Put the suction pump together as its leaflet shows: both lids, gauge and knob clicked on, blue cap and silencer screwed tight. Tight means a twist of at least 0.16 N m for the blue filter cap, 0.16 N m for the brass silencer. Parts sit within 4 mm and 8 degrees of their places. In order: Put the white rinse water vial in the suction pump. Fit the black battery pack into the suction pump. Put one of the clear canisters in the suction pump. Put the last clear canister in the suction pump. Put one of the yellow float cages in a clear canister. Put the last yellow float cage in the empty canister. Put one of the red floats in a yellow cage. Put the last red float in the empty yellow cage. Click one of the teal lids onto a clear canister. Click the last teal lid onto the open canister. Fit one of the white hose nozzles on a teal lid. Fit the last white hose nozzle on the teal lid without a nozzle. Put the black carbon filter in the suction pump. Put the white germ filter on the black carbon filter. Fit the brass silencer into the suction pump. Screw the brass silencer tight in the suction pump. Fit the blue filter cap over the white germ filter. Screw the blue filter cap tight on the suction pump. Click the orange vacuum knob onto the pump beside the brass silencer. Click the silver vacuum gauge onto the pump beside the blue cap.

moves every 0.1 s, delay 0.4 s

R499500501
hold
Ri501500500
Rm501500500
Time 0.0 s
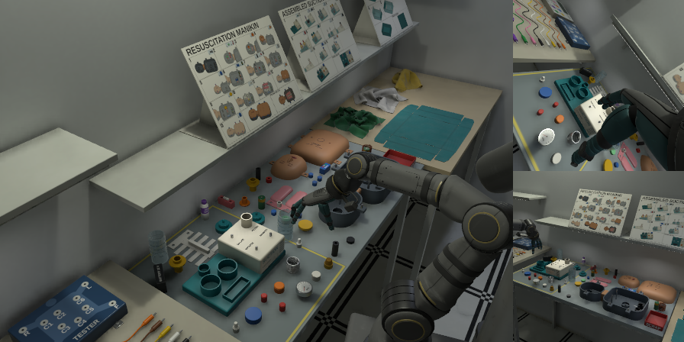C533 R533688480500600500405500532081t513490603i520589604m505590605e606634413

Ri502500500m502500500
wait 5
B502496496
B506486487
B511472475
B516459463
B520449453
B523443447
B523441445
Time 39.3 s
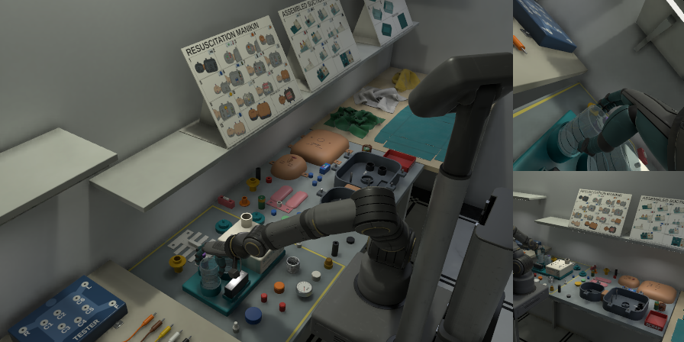C533 R463724477477596513417473549059t512502605i520573605m505573606e556641433

R500478501t500505500i500494500m500495500
R500472501t500511500i500489500m500489500
R502470509499501499500t500512500i500489500m500489500
R505469522498504498500t500505500i500499500m500499499e508498498
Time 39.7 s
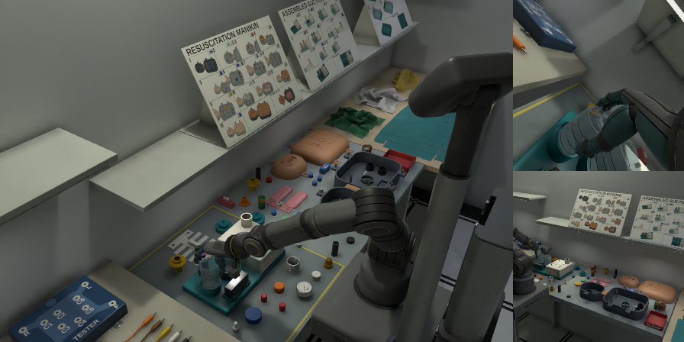C533 R463723477477596513417474549064t513501604i520577605m505577606e556641433

R509471540497507497500t500509499i500496500m500496499
R512475554497508497500t499500500i500498500m500498500
R515481565497509497500t500501500i500498500m500498500
R517487571497509497500t500506499i500496499m500496499
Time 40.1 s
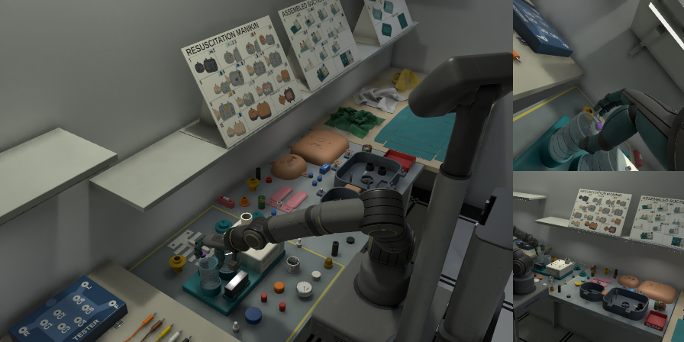C533 R464714479478597513418474551043t513511605i520567605m505568606e560640432

R518493573497508497500t500501500i500499500m500499500
R518498573498508497500t500499500
R518504573498507497500
R519508572498507497500i500501500
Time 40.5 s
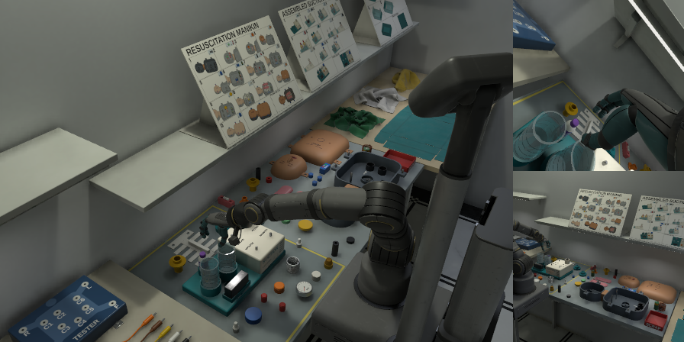C533 R467708494482598511421478558040t512513604i520565605m505566605e559637439

R519513572498507498500
R519516571498507498500
R519519571498507498500e480508544
R519521570497507498500e478512543
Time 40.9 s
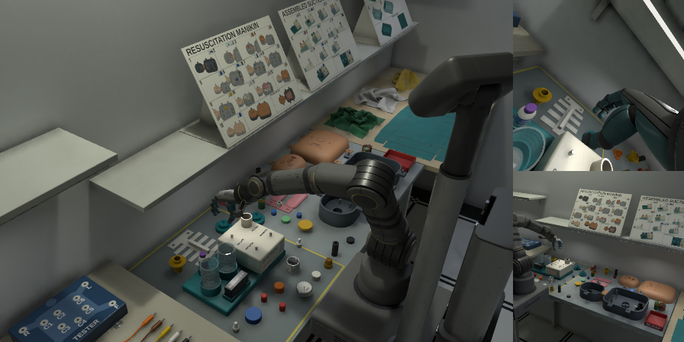C533 R474708519487599510426484565038t512514604i520564605m505565605e555634453

R519523570497507498500e477517543
R518525570497507498500e477520544
R518525570498507498500e477525544
R517525570498507498500
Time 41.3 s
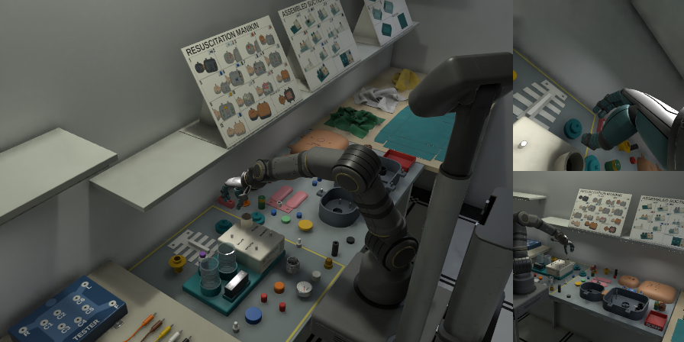C533 R479713539490599509430487570039t512514604i520565605m505565605e549636467

R516524570498508498500
R514523570498508498500
R513521572497509497500
R511519572497509497500
